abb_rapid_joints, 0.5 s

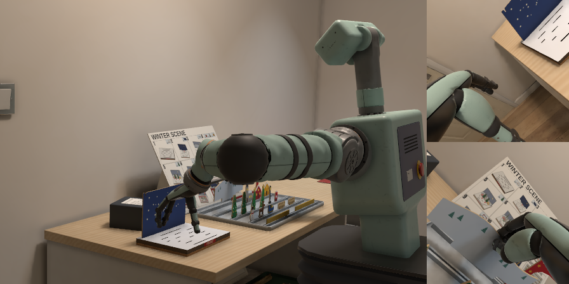R joints 45 72 -45 113 33 -60 89, 591 -296 109, 42 -1 -91, 91 -2 42, 0, tips 16 51 96, 18 61 106, 4 63 105. L joints 19 94 -17 140 74 -74 86, 403 310 125, -1 0 -100, -100 0 1, 81, tips 13 10 103, 18 -89 104, 3 -90 105. Torso joints 214. Base. Camera -370 1470 508, 51 -85 -13, -86 -51 4
T_ROB_R: MoveAbsJ [45.4,71.8,-45.3,112.8,33.2,-60.4,88.7], vmax, fine, tool0;
T_ROB_R: g_MoveTo 0.0;
T_ROB_R: Set_thumb [15.5,51.2,96.5];
T_ROB_R: Set_index [17.6,60.9,106.3];
T_ROB_R: Set_middle [3.7,62.7,105.1];
T_ROB_L: MoveAbsJ [19.0,94.5,-16.5,140.2,74.3,-74.3,86.4], vmax, fine, tool0;
T_ROB_L: g_MoveTo 80.6;
T_ROB_L: Set_thumb [12.7,10.3,103.3];
T_ROB_L: Set_index [17.8,-89.0,104.3];
T_ROB_L: Set_middle [3.5,-89.5,105.2];
Set_torso [213.6];
Set_base [0.0,0.0,0.0];

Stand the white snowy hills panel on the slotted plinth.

T_ROB_R: MoveAbsJ [51.8,67.9,-45.1,128.7,44.7,-85.9,98.9], vmax, fine, tool0;
T_ROB_R: Set_thumb [15.8,53.5,95.1];
T_ROB_R: Set_index [17.5,57.8,105.6];
T_ROB_R: Set_middle [3.8,61.8,105.0];
T_ROB_L: MoveAbsJ [19.1,94.0,-16.9,140.0,74.0,-74.5,86.2], vmax, fine, tool0;
Set_torso [214.9];
